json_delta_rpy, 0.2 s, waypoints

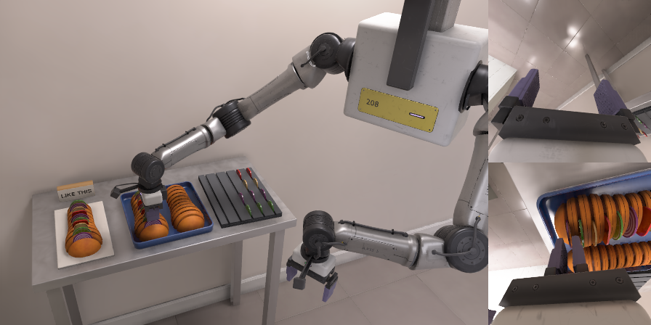R 509 -532 89, 1 0 -100, -49 -87 -1, 12. L 450 -3 106, 0 0 -100, 0 -100 0, 94. Camera 1164 311 917, -68 -51 -52, -62 78 4

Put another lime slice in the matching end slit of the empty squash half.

{"right": {"position": {"x": -15.3, "y": 7.8, "z": 10.0}, "rotation": {"roll": 0.0, "pitch": 0.5, "yaw": -6.5}, "grip": 0.18}, "left": {"position": {"x": -0.4, "y": -0.1, "z": 0.2}}}
